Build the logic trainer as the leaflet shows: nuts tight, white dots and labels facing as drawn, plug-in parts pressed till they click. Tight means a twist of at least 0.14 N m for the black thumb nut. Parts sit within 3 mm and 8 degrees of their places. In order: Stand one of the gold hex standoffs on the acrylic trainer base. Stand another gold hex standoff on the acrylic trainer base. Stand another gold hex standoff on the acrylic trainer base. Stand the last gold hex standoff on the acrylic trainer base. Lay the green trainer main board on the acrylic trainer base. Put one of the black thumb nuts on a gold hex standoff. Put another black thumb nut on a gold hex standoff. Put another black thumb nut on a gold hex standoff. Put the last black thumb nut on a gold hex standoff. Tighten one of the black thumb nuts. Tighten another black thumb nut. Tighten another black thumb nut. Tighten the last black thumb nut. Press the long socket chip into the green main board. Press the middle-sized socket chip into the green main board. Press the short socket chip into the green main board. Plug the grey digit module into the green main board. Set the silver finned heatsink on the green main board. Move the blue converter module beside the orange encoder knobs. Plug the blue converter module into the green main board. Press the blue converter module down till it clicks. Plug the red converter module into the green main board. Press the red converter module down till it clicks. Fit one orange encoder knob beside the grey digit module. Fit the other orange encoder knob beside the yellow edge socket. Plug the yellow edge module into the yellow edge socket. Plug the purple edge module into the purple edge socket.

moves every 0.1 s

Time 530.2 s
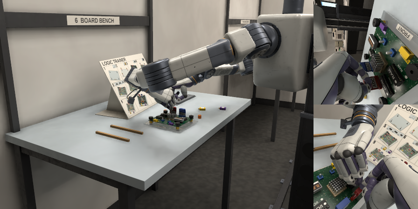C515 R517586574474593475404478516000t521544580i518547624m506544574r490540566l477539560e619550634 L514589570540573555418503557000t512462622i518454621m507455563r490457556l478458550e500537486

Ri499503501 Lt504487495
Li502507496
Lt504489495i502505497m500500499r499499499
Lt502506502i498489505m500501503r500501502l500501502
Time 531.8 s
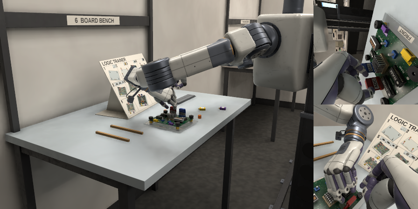C515 R516572575474593475404477516000t521544580i517548625m506544574r490540566l477539560e617541637 L514587569541573555418503557014t515473624i515432626m506457574r490460566l479461560e500536484

L492485489
R500500500 L495491493
hold
hold
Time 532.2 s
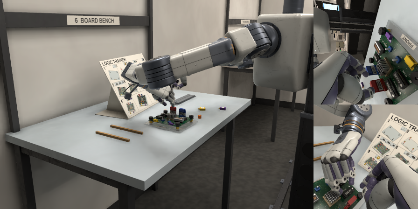C515 R516572575474593475404478516000t521544580i517548625m506544574r490540566l477539560e617541637 L512584566541573555418503557014t515473624i515432626m506457574r490460566l479461560e500534482

R508499507 L505494502499499500500t500502501i500498500
R518499515500501499500 L511488503498497501500
R529498525501504499500 L518488504496492503500
R537497531502506498500e533496522 L523492506493488505500
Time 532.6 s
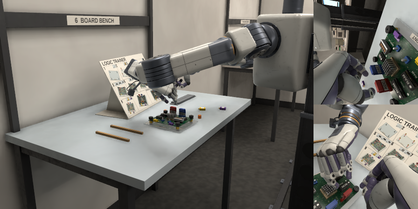C515 R523572581474594476404478518000t521544580i517548625m506544574r490540566l477539560e623542641 L515580567536576554415503552016t515475625i515431626m506456574r490460566l479461560e500532480

R541496534503507497500e537493523 L523495506491485505500
R542496535503508496500e538492521 L522497506490484505500
R542496536502509496500e540492519 L521498506490484504500
R542497536502509496500e541490517 L521498506490484504500
